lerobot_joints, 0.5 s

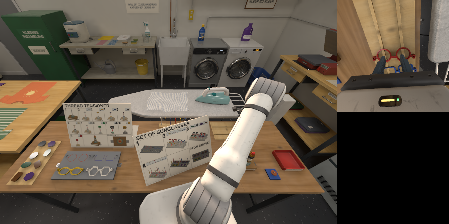R joints 52 56 77 0 48 57, 459 -509 918, 0 1 -100, 94 -33 -1, 40. Torso joints 601. Base. Head -14 44. Camera 3 129 1636, 69 -17 -70, -24 -97 0
{"j1.pos": 51.9, "j2.pos": 55.7, "j3.pos": 77.3, "j4.pos": 0.1, "j5.pos": 47.6, "j6.pos": 57.3, "grip.pos": 36, "t1.pos": 601.1, "forward.pos": 0.0, "left.pos": 0.0, "turn_left.pos": 0.0, "pan.pos": -14.0, "tilt.pos": 44.3}

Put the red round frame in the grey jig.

{"j1.pos": 52.6, "j2.pos": 57.7, "j3.pos": 75.5, "j4.pos": 0.3, "j5.pos": 47.0, "j6.pos": 57.6, "grip.pos": 36, "t1.pos": 601.2, "forward.pos": 0.0, "left.pos": 0.0, "turn_left.pos": 0.0, "pan.pos": -14.0, "tilt.pos": 44.3}
